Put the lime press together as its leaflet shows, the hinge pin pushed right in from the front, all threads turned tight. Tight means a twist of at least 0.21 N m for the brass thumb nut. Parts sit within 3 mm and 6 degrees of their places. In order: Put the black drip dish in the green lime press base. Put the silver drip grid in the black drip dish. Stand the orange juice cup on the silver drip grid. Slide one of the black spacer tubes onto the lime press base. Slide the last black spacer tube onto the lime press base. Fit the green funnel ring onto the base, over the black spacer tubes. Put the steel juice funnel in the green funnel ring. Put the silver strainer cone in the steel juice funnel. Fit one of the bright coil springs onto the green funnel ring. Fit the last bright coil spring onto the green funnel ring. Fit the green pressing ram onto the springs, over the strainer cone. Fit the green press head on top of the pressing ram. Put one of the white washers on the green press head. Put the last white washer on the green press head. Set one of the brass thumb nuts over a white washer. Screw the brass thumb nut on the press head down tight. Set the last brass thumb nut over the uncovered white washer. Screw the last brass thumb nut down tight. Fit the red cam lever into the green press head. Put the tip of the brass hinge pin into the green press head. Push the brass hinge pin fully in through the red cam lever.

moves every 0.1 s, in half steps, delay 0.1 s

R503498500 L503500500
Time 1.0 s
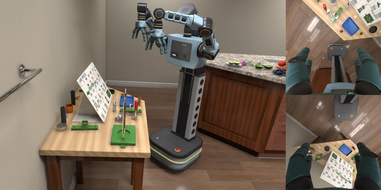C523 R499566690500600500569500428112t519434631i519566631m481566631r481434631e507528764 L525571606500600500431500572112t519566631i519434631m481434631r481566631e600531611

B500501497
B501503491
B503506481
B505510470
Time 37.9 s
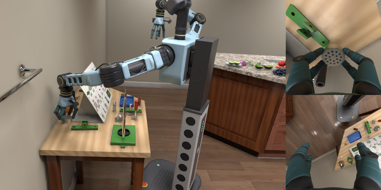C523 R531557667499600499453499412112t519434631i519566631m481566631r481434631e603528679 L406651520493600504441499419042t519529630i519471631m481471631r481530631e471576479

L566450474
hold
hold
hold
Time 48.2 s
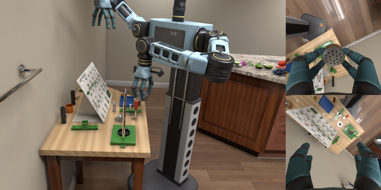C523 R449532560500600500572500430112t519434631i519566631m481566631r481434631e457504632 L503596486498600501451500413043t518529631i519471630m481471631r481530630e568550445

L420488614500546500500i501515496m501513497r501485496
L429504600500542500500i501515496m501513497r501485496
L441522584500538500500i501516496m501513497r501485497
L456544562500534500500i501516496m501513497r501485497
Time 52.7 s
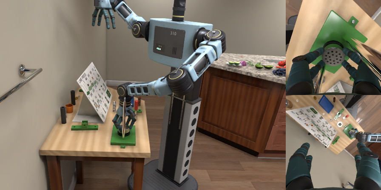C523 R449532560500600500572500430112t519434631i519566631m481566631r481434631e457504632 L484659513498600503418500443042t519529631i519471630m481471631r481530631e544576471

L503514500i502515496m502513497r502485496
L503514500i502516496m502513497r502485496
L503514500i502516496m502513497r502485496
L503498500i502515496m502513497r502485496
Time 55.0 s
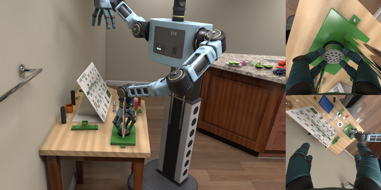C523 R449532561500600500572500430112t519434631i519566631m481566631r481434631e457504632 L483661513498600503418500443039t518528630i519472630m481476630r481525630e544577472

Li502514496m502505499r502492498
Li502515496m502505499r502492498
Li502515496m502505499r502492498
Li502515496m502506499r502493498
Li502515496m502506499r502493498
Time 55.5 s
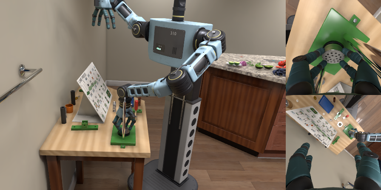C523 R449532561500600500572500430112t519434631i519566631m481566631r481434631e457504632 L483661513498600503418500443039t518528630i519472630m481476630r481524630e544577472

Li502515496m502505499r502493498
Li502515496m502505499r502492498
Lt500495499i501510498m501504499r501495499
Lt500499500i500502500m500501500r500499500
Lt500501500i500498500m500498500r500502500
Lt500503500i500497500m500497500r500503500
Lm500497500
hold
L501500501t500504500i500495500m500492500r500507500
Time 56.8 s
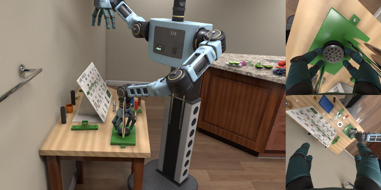C523 R449532561500600500572500430112t519434631i519566631m481566631r481434631e457504632 L483661513498600503418500443054t518535631i519465631m481466631r481534631e543577472

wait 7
L503484500
L503464500
L501432499
L500404500
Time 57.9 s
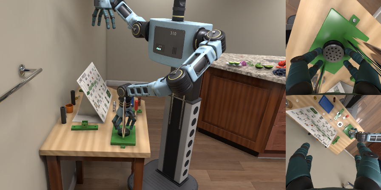C523 R449532561500600500572500430112t519434631i519566631m481566631r481434631e457504632 L483659513498600503418500443054t518535631i519465631m481464631r481535631e543576471

L501384501
L503374500
L503368500
L503366500
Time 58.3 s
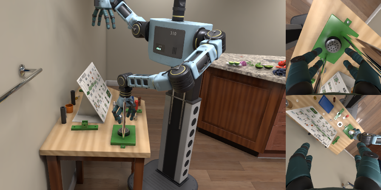C523 R449532560500600500572500430112t519434631i519566631m481566631r481434631e457504632 L483643514498600503418500443054t518535631i519465631m481464631r481535631e544570466

L501366501
L501366501
L503368500
L504372499
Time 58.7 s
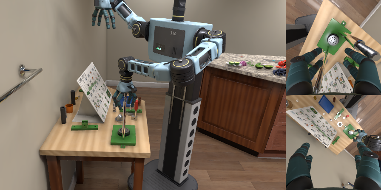C523 R449532561500600500572500430112t519434631i519566631m481566631r481434631e457504632 L483623513497600503418499443054t518535631i519465631m481464631r481535631e543561462

L510384496
L517398492499500499500
L532420481
L550438465
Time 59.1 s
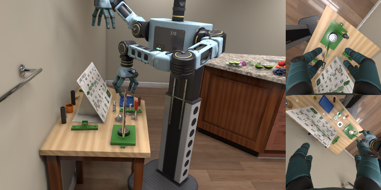C523 R449532561500600500572500430112t519434631i519566631m481566631r481434631e457504632 L484604513497600503418500443054t518535631i519465631m481464631r481535631e542554460

L574458448499500499500
L593474433
L608490422497500497500
L617502417
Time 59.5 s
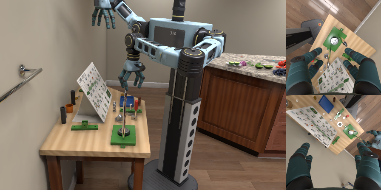C523 R449532561500600500572500430112t519434631i519566631m481566631r481434631e457504632 L493596506497600502418499443054t518535631i519465631m481464631r481535631e550550453

L618508416497500494500
L621512416
L619514417
L614514420499500496500
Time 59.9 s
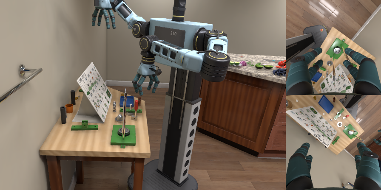C523 R449532560500600500572500430112t519434631i519566631m481566631r481434631e457504632 L510597493498600501418499443054t518535631i519465631m481464631r481535631e571550445

L586512443
L552506465497500497500
hold
hold
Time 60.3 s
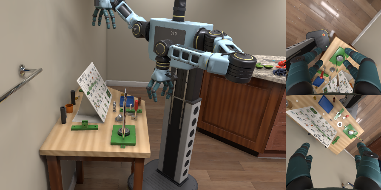C523 R449532560500600500572500430112t519434631i519566631m481566631r481434631e457504632 L525599483499600500418499443054t518535631i519465631m481464631r481535631e590549443

hold
hold
hold
R500502503500502500500
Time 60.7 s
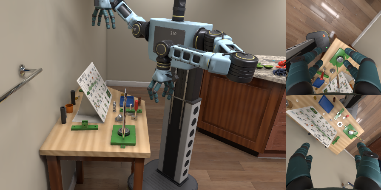C523 R449532560500600500572500430112t519434631i519566631m481566631r481434631e457504632 L525599482500600500418500443054t518535631i519465631m481464631r481535631e591549443

R490510509499508501500
R475526517499516501500e502516517
R459542527499524501500e503528527
R448560535499532501500e504536531
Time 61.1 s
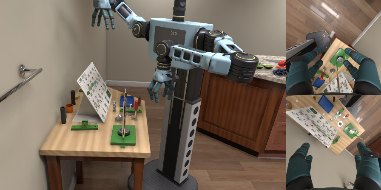C523 R447534561500600499569500428112t519434631i519566631m481566631r481434631e456505633 L526599482500600500418500443054t518535631i519465631m481464631r481535631e591549443

R443578539499536501500e500552535
R445596537500538503500e497564538
R451610532500536503500e493570531
R462620521501530501500e489572524
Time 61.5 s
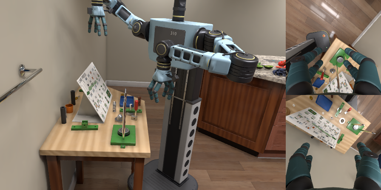C523 R439545567500600498555499417112t519434631i519566631m481566631r481434631e457513638 L526599482500600500418500443054t518535631i519465631m481464631r481535631e591549443

R476622509501524501500e485576516
R489618497501516501500e480574505
R501608486501510501500e476568495
R508592479e475558488
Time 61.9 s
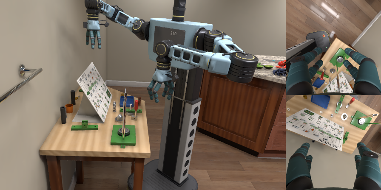C523 R433563569499600498542499409112t519434631i519566631m481566631r481434631e455524642 L525599482500600500418500443054t518535631i519465631m481464631r481535631e591549443

R512574478501502504500e478548488
R514554479e482538489
R512534486
hold
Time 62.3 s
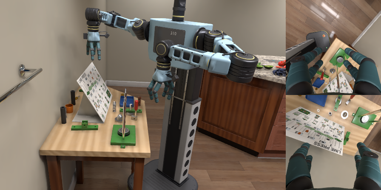C523 R434577566498600499540500408112t519434631i519566631m481566631r481434631e451532640 L525599482500600500418500442054t518535631i519465631m481464631r481535631e591549443

hold
R503502500500498500500
R503500500
hold
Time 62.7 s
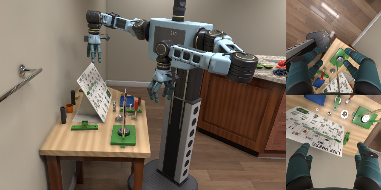C523 R434579565498600499540500408112t519434631i519566631m481566631r481434631e451534640 L526599482500600500418500443054t518535631i519465631m481464631r481535631e591549443

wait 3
R504498499
hold
hold
R504498499
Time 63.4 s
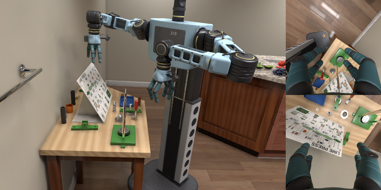C523 R435579564498600499541500409112t519434631i519566631m481566631r481434631e450534639 L525599482500600500418500443054t518535631i519465631m481464631r481535631e591549443

hold
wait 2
R486508508499496501500t500506500i500494500m500494500r500506500
R468518513499492501500t500512500i500488500m500488500r500512500
R454526518499486501500t500511500i500489500m500489500r500511500
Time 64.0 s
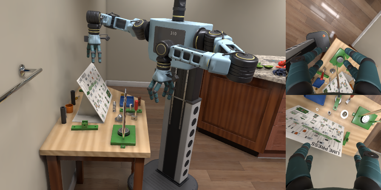C523 R434579564498600499542500409109t519438631i519563631m481563631r481437631e450534639 L526599482500600500418500443054t518535631i519465631m481464631r481535631e591549443

R450528519500484503500t500511500i500489500m500489500r500511500
R447528519498484504500t500511500i500489500m500489500r500511500
R447528519498484504500t500511500i500489500m500489500r500511500
R447530519498484504500t500511500i500489500m500489500r500511500
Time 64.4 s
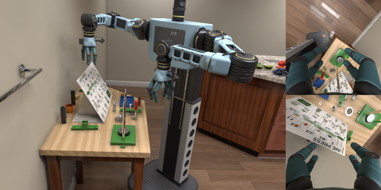C523 R426584567497600498549500413079t519453631i519549632m481549632r481452632e452533641 L525599482500600500418500443054t518535631i519465631m481464631r481535631e591549443

R448530521498484504500t500511500i500490500m500490500r500510500
R448530521498484504500t500504500i500490500m500490500r500510500
R448530521498484504500t500504500i500496500m500496500r500504500
R448532518498484504500t500500499i500500499m500500499r500500499
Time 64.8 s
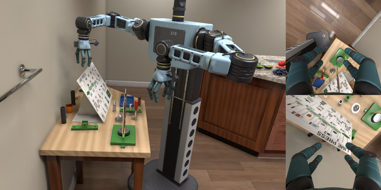C523 R417589570496600497556499417057t519463631i519537632m481537632r481463632e452532641 L525599482500600500418500443054t518535631i519465631m481464631r481535631e591549443

R450534519498484504500t500508499i500491499m500491499r500509499
R451536518498484504500t500502500i500497500m500497500r500503500
R451536518498484504500t500508499i500489498m500489498r500511498
R454538518498484504500t500498500i500502500m500502500r500498500
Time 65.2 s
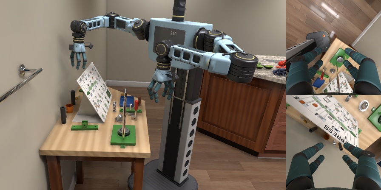C523 R408594573495600495564500423048t519468631i519532631m481532631r481468631e452533640 L525599482500600500418500443054t518535631i519465631m481464631r481535631e591549443

R455540517498484504500
R458544517498484504500
R461546514498484504500
R468552513497484503500
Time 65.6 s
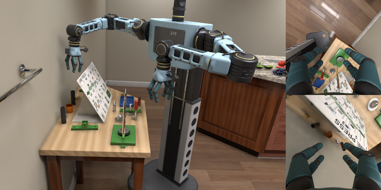C523 R401601575494600494570500429051t519467631i519533631m481533631r481467631e450535639 L525599482500600500418500443054t518535631i519465631m481464631r481535631e591549443

R477558508497484503500
R487566507
R496576504500492503500
R500586503500492503500
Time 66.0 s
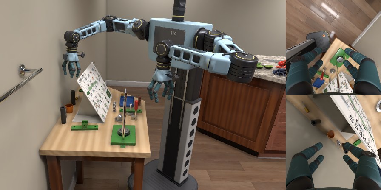C523 R397611577494600492575499434051t519466631i519534631m481534631r481466631e449538638 L525599482500600499418500443054t518535631i519465631m481464631r481535631e591549443

R501592501501486501500
R503598500500480500500
R503600500500478500500
R501596499499496501500
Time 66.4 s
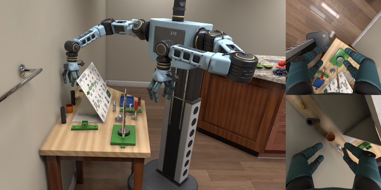C523 R396625577495600492580500440052t519466631i519534631m481534631r481466631e447543635 L525599482500600499418500443054t518535631i519465631m481464631r481535631e591549443

R500586497500520503500
R499574496500544503500
R497564494500556503500
R493560495501562501500
